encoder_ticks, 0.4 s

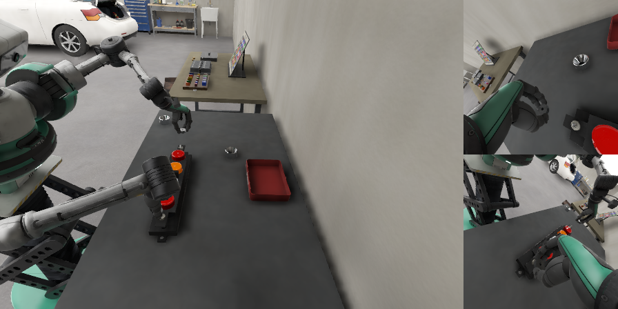R joints 105 47 -88 75 129 -92 -83, 529 -198 117, 0 0 -100, -40 92 0, 16, tips 14 32 123, 24 61 124, 6 65 125, -10 43 56, -22 41 51. L joints 131 48 -117 112 72 -92 110, 530 234 113, -1 0 -100, -65 -76 0, 15, tips 15 -31 124, 24 -62 125, 6 -61 125, -10 -43 56, -22 -42 51. Torso joints 198. Base. Camera 690 -605 596, 5 81 -58, 100 -2 5
3241,2583,1042,2900,3510,1005,1100,16,14,32,123,24,61,124,6,65,125,-10,43,56,-22,41,51,3537,2597,714,3324,2869,1002,3295,15,15,-31,124,24,-62,125,6,-61,125,-10,-43,56,-22,-42,51,198,0,0,2048

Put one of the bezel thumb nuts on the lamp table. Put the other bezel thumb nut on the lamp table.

3261,2682,1015,2991,3497,1125,1255,1,16,47,118,23,56,122,6,55,121,-11,43,56,-21,41,51,3520,2707,683,3390,2771,1142,3115,1,18,-56,114,22,-48,119,5,-50,119,-10,-43,55,-21,-41,52,199,0,0,2048
